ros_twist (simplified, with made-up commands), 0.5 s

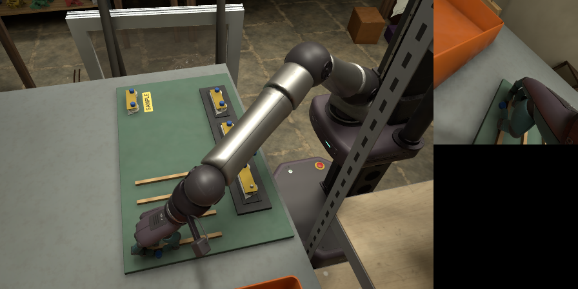R 709 340 24, 0 0 -100, 100 -1 0, 9, tips 17 30 106, 18 64 107, 6 43 73, -10 40 65, -21 39 58. Base. Camera 655 669 737, -15 -65 -75, -97 23 1

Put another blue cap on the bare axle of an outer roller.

twist: {linear: {x: 0.001, y: 0.002, z: -0.022}, angular: {x: 0.01, y: 0.00, z: 0.02}}
gripper: {position: 0.007}
thumb: {thumb_x: 0.000, thumb_y: 0.007, thumb_z: -0.002}
index: {index_x: 0.001, index_y: -0.007, index_z: -0.003}
middle: {middle_x: 0.002, middle_y: 0.000, middle_z: 0.000}
ring: {ring_x: 0.000, ring_y: 0.002, ring_z: 0.000}
little: {little_x: -0.001, little_y: 0.001, little_z: 0.000}
cmd_vel: {linear: {x: 0.000, y: 0.000}, angular: {z: 0.000}}
